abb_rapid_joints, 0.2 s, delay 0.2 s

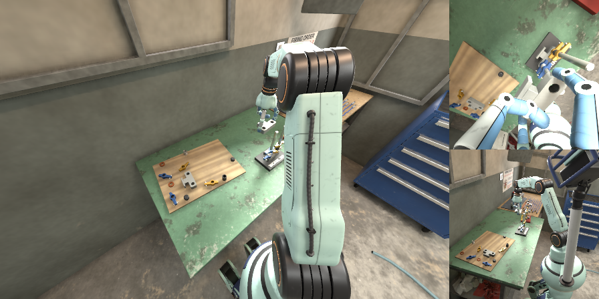R joints 42 27 76 7 71 130, 415 -361 261, 0 1 -100, -99 -11 0, 89, tips 0 27 98, 52 30 147, -63 32 145. Torso joints 241. Base. Head -37 47. Camera 38 161 709, 55 -42 -73, -61 -80 0
MoveAbsJ [41.6,26.6,76.3,7.0,70.6,129.9], vmax, fine, tool0;
g_MoveTo 88.9;
Set_thumb [0.0,26.6,98.1];
Set_index [52.1,30.4,147.1];
Set_middle [-62.7,32.3,145.4];
Set_torso [241.2];
Set_base [0.0,0.0,0.0];
Set_head [-37.3,46.7];

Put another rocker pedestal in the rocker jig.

MoveAbsJ [49.3,27.9,72.5,7.7,73.9,127.3], vmax, fine, tool0;
g_MoveTo 74.0;
Set_thumb [0.0,26.5,98.1];
Set_index [36.2,28.5,147.3];
Set_middle [-49.0,30.6,146.8];
